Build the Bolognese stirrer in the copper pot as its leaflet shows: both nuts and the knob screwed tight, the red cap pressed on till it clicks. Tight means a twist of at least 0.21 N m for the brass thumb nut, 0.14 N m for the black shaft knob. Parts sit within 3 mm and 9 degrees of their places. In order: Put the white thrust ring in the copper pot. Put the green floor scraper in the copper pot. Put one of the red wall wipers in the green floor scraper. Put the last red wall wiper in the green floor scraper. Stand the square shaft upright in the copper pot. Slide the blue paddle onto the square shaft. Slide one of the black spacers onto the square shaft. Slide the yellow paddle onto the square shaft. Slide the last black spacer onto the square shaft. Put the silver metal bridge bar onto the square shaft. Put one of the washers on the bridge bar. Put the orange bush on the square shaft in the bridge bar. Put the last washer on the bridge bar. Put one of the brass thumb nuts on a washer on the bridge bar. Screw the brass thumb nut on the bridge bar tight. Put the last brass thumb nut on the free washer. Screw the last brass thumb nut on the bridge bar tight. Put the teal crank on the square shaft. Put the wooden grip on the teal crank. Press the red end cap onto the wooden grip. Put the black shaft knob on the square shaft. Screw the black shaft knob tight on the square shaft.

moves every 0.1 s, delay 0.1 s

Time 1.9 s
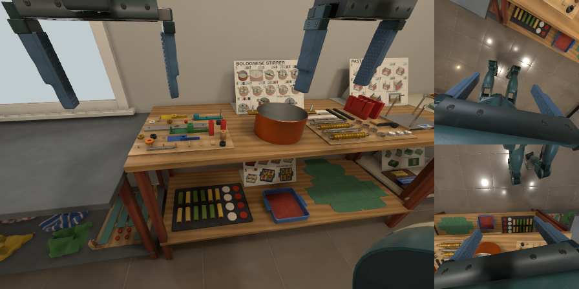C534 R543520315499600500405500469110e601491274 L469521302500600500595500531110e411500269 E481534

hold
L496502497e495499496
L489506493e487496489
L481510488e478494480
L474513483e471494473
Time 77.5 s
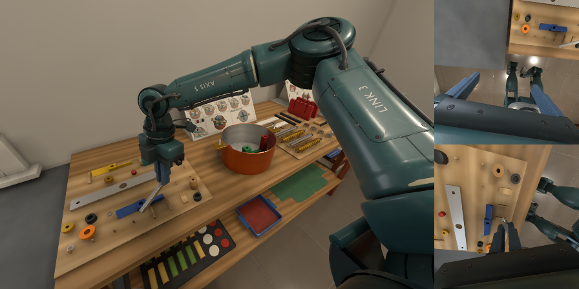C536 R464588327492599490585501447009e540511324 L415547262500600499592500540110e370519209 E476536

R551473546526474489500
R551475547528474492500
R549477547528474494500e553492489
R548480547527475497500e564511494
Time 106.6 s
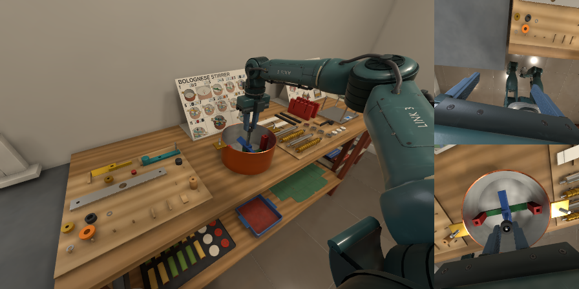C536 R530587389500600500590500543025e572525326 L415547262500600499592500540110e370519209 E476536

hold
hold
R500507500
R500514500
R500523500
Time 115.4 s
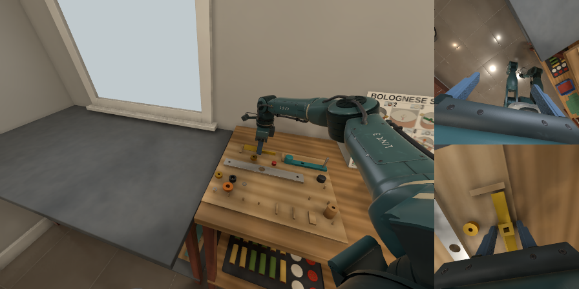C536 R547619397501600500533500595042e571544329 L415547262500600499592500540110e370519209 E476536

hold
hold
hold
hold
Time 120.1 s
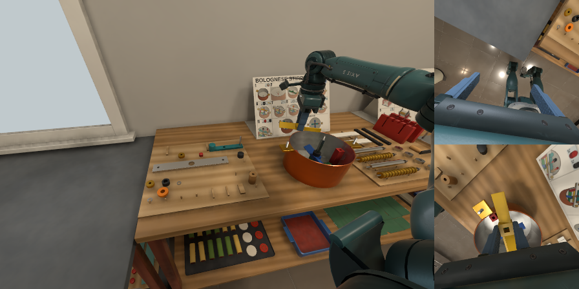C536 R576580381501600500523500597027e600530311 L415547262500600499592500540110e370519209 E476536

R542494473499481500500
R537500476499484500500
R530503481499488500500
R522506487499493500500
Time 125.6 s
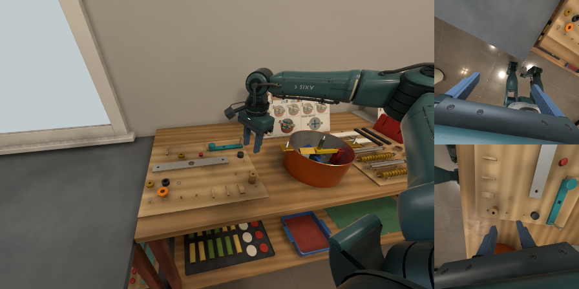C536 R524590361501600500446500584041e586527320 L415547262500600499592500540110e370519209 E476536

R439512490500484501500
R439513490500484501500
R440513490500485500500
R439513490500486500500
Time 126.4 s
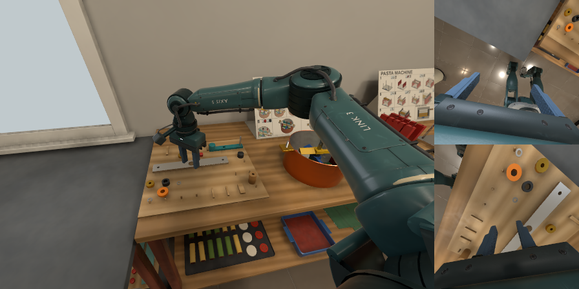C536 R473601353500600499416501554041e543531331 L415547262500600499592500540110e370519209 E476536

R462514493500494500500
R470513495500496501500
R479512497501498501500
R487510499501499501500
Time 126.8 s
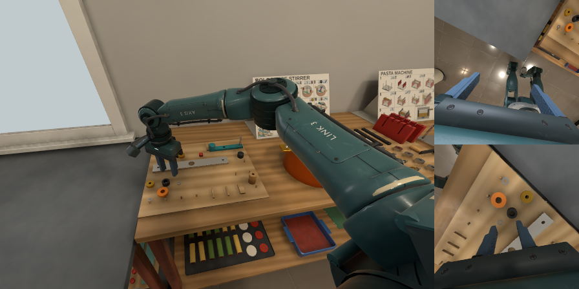C536 R456607350500600499411501546041e526536329 L415548262500600499592500540110e370519209 E476536

R494506500
hold
hold
hold
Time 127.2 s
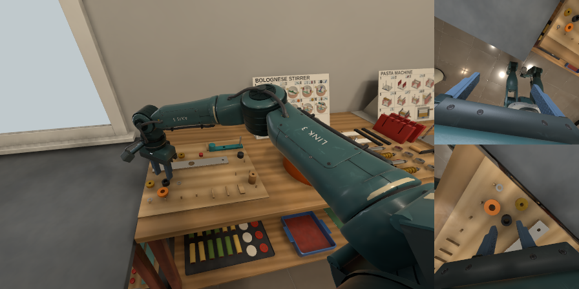C536 R452610349500600500411500545041e523538328 L415547262500600499592500540110e370519209 E476536

R500506500
R500512500
R500517499
R500517500
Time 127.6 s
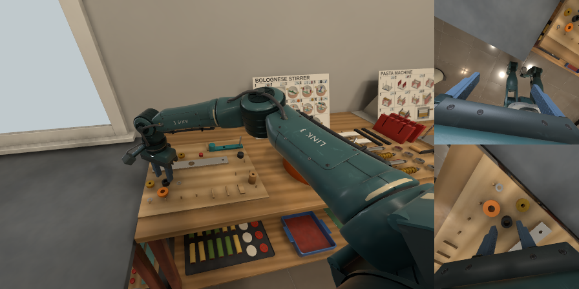C536 R452613349500600500411500545041e522539328 L415547262500600499592500540110e370519209 E476536

R500514500
R500510500
R500505500
hold
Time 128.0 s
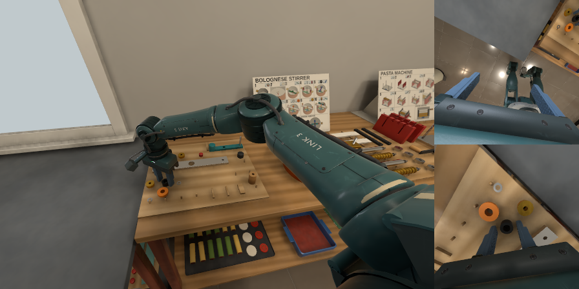C536 R452619349500600500411500545041e522543328 L415547262500600499592500540110e370519209 E476536

hold
R500500500500500499475
hold
hold
hold
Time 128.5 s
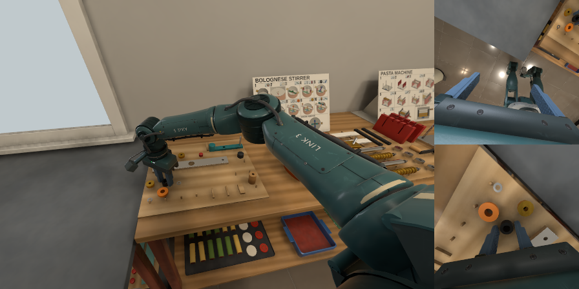C536 R452619349500600500411500545029e521543327 L415547262500600499592500540110e370519209 E476536

hold
hold
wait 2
R504491501500501501500
R510482501500503501500
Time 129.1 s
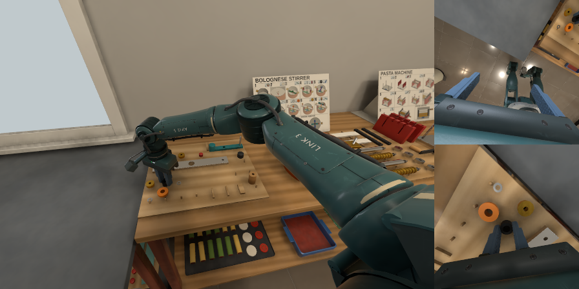C536 R452619349500600500411500545025e521543327 L415547262500600499592500540110e370519209 E476536

R523476503500509500500
R536477505500515499500
R549477508500521500500e548478508
R558477509499526500500e556476504
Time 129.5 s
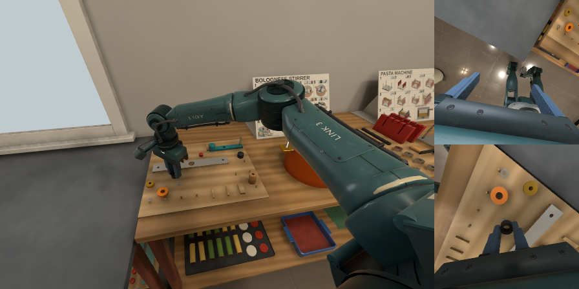C536 R464609351500600501419499559025e532536330 L415548262500600499592500540110e370519209 E476536

R562478509499532500500
R563480509499535500500
R563481510500537499500
R564482510500539499500
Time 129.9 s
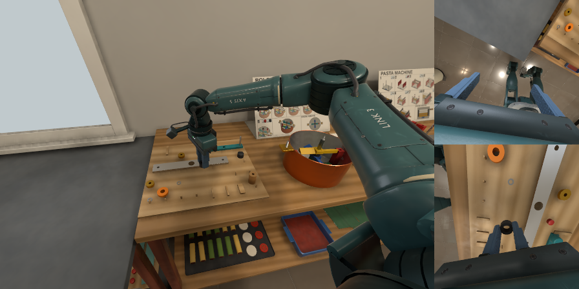C536 R490600355499600500454499589025e556528330 L415547262500600499592500540110e370519209 E476536

R564483510500541500500
R564483510499542500500
R564484509499542499500e546495478
R564485509500542499500
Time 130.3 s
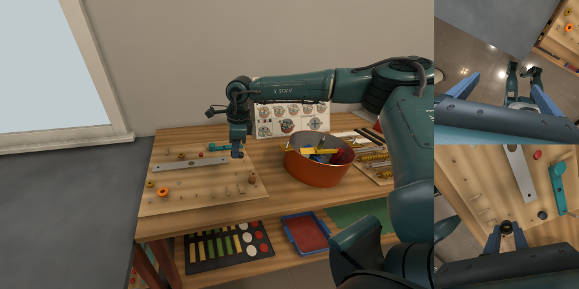C536 R516592359499600500512500599025e579526323 L415547262500600499592500540110e370519209 E476536

R564485510500542499500
R563486510500542500500
R564486510500540500500
R564486510500538499500
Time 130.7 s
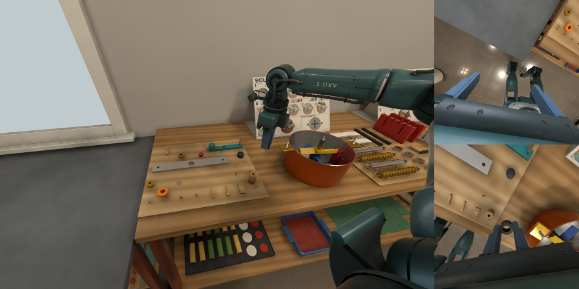C536 R543586363499600500567500574025e597527313 L415547262500600499592500540110e370519209 E476536

R564487510499535499500
R562487511499532499500
R558489510500528499500e514506485
R552490509500522499500
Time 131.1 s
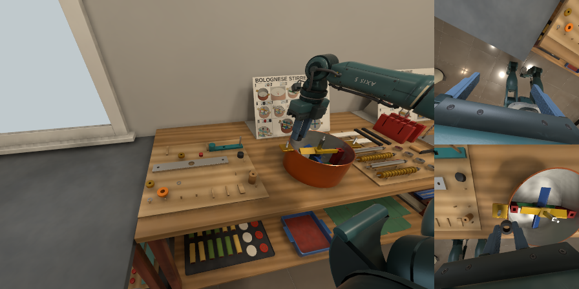C536 R570580367499600500595501532025e608532303 L415547262500600499592500540110e370519209 E476536

R544493507500517499500
R536495506500512499500
R526497505501507500500
R518498504500504500500
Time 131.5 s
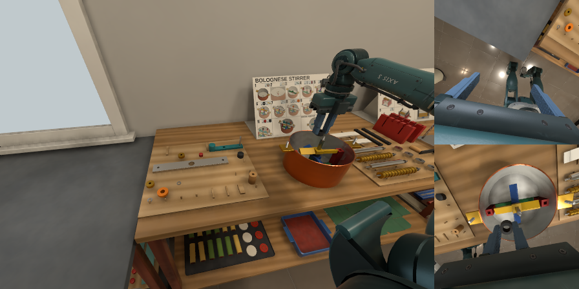C536 R588578370500600500600500510025e611534299 L415548262500600499592500540110e370519209 E476536

R510500502
hold
hold
hold
R503502503
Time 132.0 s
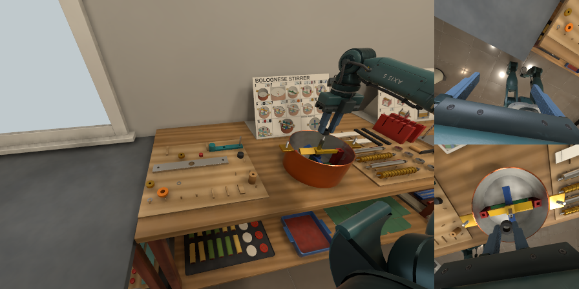C536 R591578371500600500600500507025e611535299 L415548262500600499592500540110e370519209 E476536

R507504505
R508505506
R507505505
R504506503
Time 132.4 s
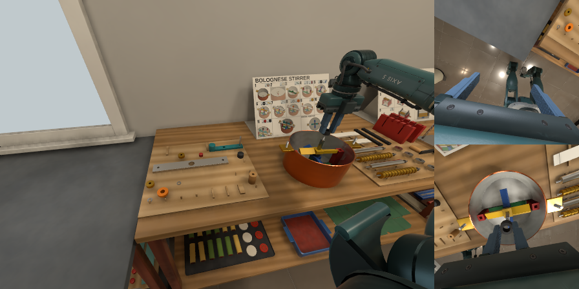C536 R594579373500600499600500508025e611535300 L415548262500600499592500540110e370519209 E476536

R501508502
R500512501
R500514500
R500513500
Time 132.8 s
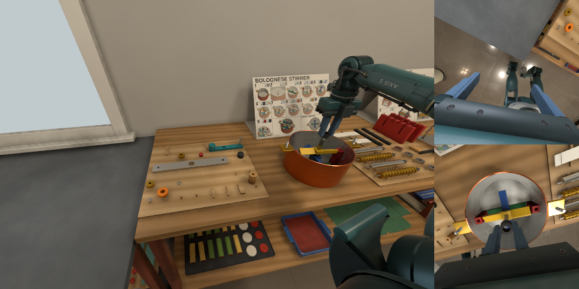C536 R595584373500600499600500508025e611535300 L415548262500600499592500540110e370519209 E476536

R500510500501500500500
hold
R500502500
hold
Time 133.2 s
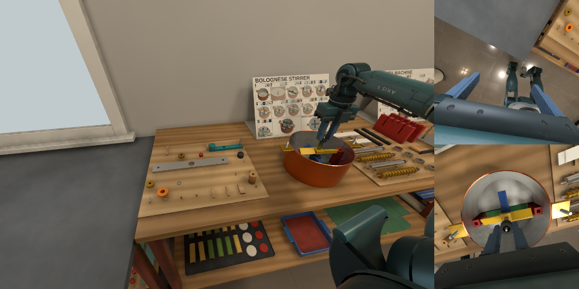C536 R595587373500600500600500508025e611536300 L415548262500600499592500540110e370519209 E476536

hold
R500506500
R500513500
R500519500
R500520500
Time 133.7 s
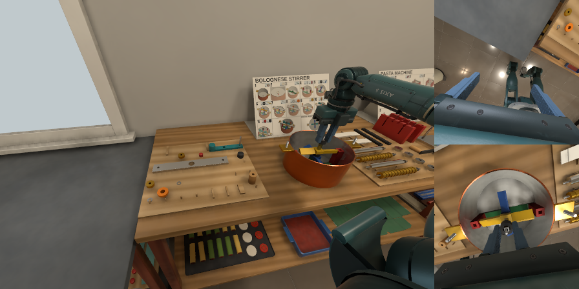C536 R595591373500600500600500508025e611537300 L415548262500600499592500540110e370519209 E476536

R500517500
R500512500
R500506500
hold
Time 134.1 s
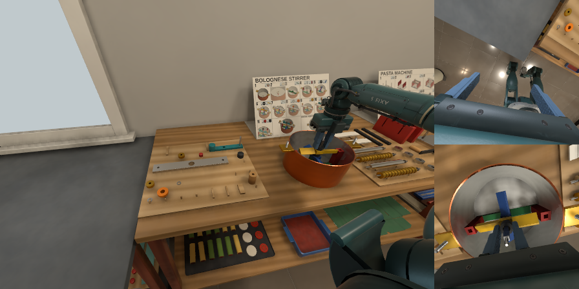C536 R595597373500600500600500508025e611538300 L415548262500600499592500540110e370519209 E476536

hold
R501500500500500500514
R500500500499500500511
R500500500
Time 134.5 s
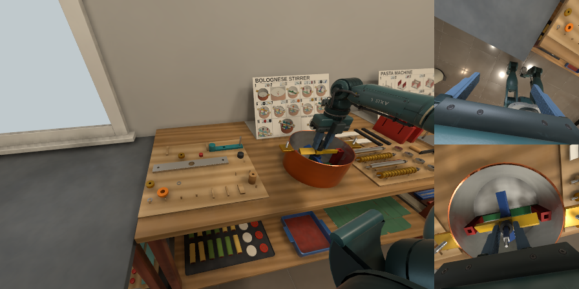C536 R595597373500600500600500508033e611538300 L415548262500600499592500540110e370519209 E476536

hold
hold
hold
R500490500
R500479500
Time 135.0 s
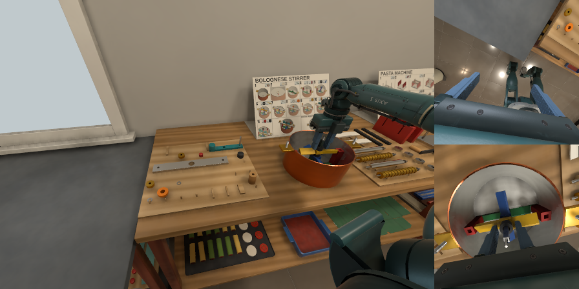C536 R595597373500600499600500508036e611538300 L415548262500600499592500540110e370519209 E476536

R500467500
R496461500500499500500
R477468500500494500500
R455481500500488500518
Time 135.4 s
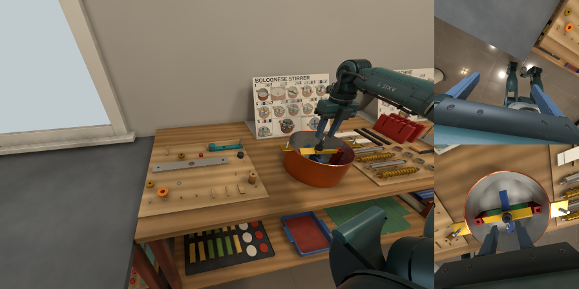C536 R593583373500600500600500509036e611536300 L415548262500600499592500540110e370519209 E476536

R441495500500483499500
R438505500500480499500
R438510500500477500500
R438512500500475501500
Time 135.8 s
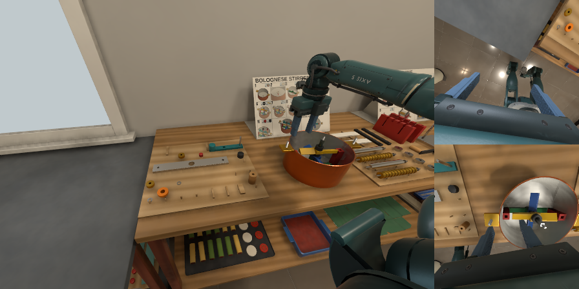C536 R569582373501600500594499534054e605532306 L415548262500600499592500540110e370519209 E476536

R437514500500473501500e473492522
R437515500500471501500e469492523
R438515501500470500500e465494523
R439516500500470500500e462497523
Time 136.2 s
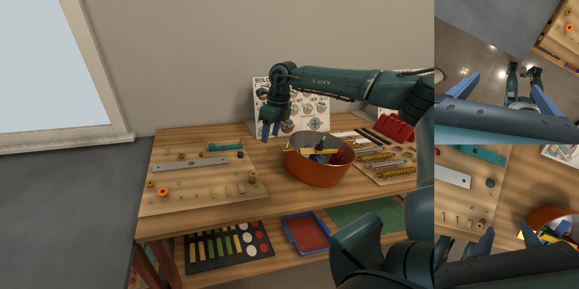C536 R542588373500600500573500569054e594529316 L415547262500600499592500540110e370519209 E476536

R439516500500470501500
R439517501500471501500
R439518501500471500500
R439518500500472500500
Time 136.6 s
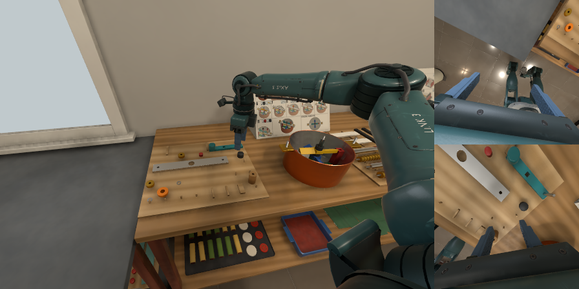C536 R516595374500600500537500593054e576529325 L415547262500600499592500540110e370519209 E476536

R440518500500474501500
R441518500501477501500
R446517500501481501500
R452516500500484500500
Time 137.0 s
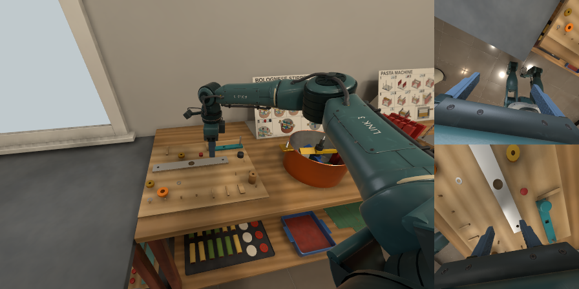C536 R491602373500600500501500600054e555534331 L415547262500600499592500540110e370519209 E476536

R461514501500488500500
R468512501501492500500
R478509501501495501500
R485507500
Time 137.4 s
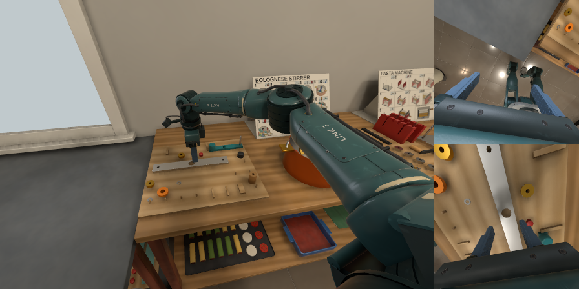C536 R475608373501600500485500599054e537539331 L415547262500600499592500540110e370519209 E476536

R492504500
R497502500
hold
hold
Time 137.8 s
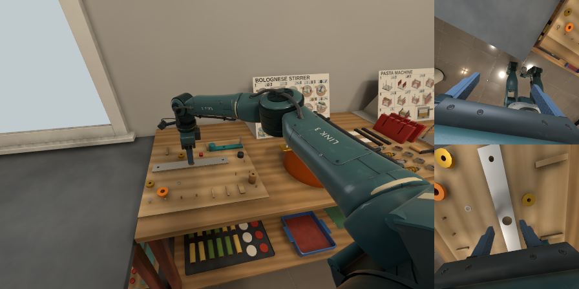C536 R472610373500600500484500599054e533541331 L415547262500600499592500540110e370519209 E476536

R500506501
R500513501
R500519500
R500520501e495507500
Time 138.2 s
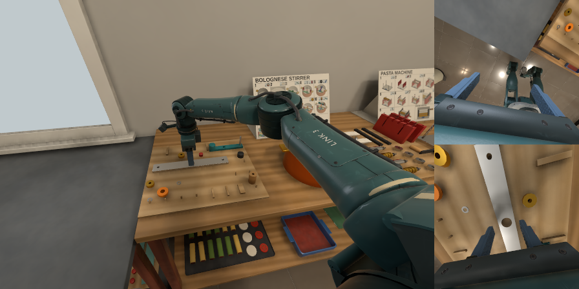C536 R472613374500600500484500599054e532542331 L415547262500600499592500540110e370519209 E476536

R500518500
R500512500
hold
hold
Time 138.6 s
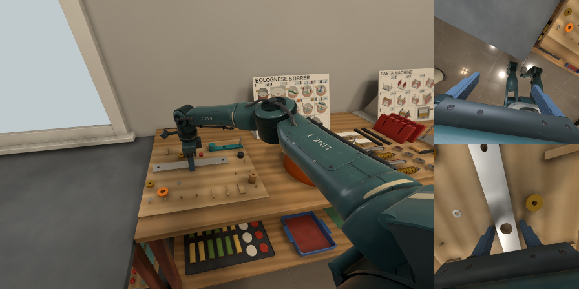C536 R473620374500600500484500599054e531545330 L415547262500600499592500540110e370519209 E476536

R500500500500500500475
hold
hold
hold
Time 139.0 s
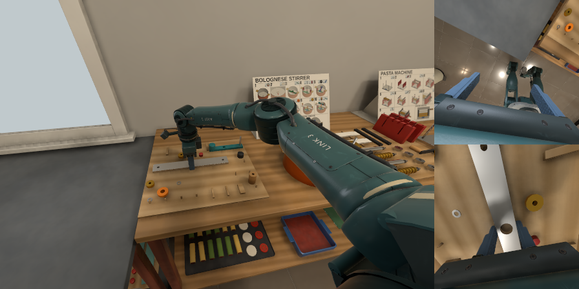C536 R473620374500600500484500599040e531546330 L415547262500600499592500540110e370519209 E476536

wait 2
R501491500
R504481500
R514470502
R526466502
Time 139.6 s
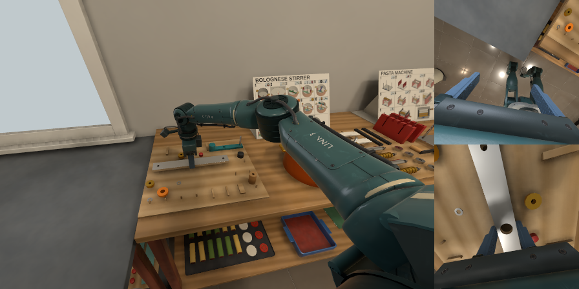C537 R473617374500600500484500599040e533544330 L415547262500600499592500540110e370519208 E476536

R539465504500501500500
R548466504
R555469505499502500500
R557472505
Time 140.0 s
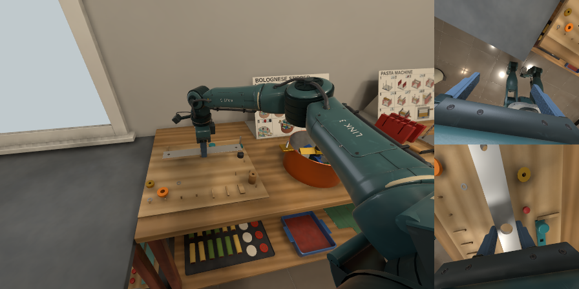C537 R488603375500600501484499599040e549535332 L415547262500600499592500540110e370519209 E476536

R559475505500502500500
R559476505
R560478505500502499500
R560479505499502499500e538493485
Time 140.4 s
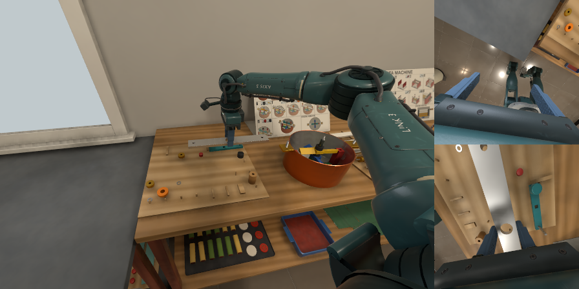C537 R513592377500600501487499599040e570530328 L415547262500600499592500540110e370519209 E476536

R560481506499502500500e536493483
R560482505
R561484505500502500500
R561485506
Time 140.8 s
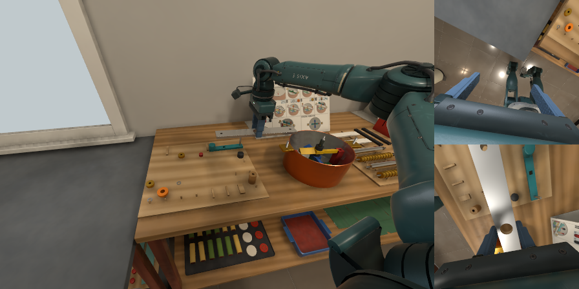C536 R538584379500600500489500599040e586528321 L415547262500600499592500540110e370519209 E476536

R561486506500502500500
R559488505
R554491504
R548493504500501500500
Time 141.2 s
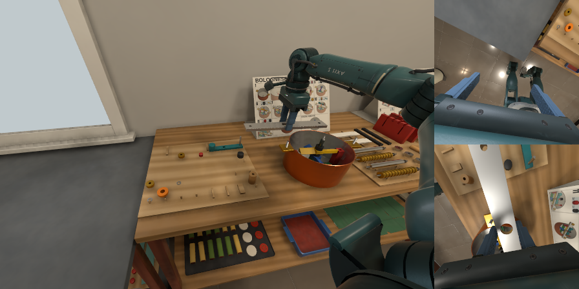C537 R564579382500600500491500600040e596530314 L415547262500600499592500540110e370519209 E476536

R540497504
R532500504500501499500
R523504502
R514505501
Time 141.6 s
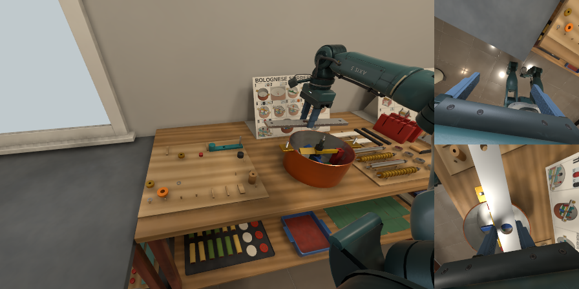C536 R581577383500600500492500600040e600532311 L415547262500600499592500540110e370519209 E476536

R507504500
hold
hold
hold
